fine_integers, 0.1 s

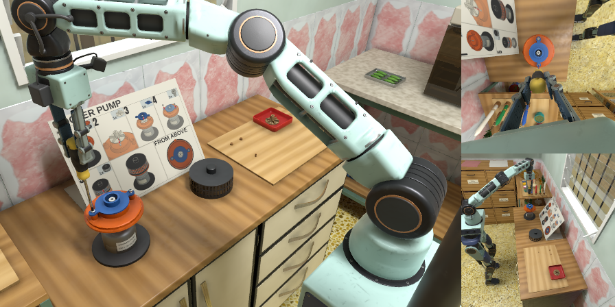R 578 315 1183, 1 -1 -100, -97 -24 -1, 32. Base. Camera -81 547 1637, 56 -59 -59, -71 -70 3
57772,31473,118297,-24747,19304,-214,3208,0,0,0

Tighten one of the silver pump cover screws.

57804,31585,118200,-24735,19293,-169,2309,5,7,1
